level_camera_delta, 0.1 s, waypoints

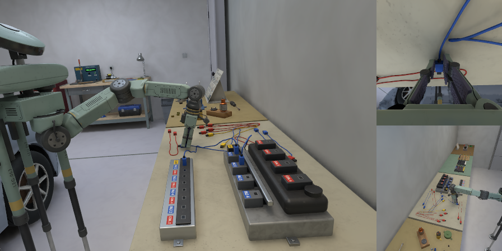R -41 416 1108, -26 96 2, -6 0 -100, 18. Base. Camera 447, -2 29 96, 100 8 0

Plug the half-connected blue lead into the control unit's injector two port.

R498452547499497486482 B500500500
